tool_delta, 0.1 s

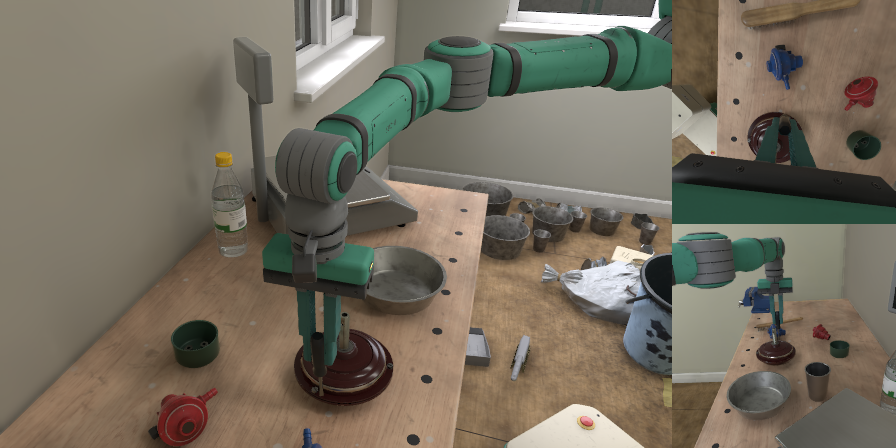R -18 505 533, 1 100 0, -96 1 28, 17. Camera 637, 0 50 87, 100 -1 0

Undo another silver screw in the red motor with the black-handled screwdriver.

R498504501499501553491
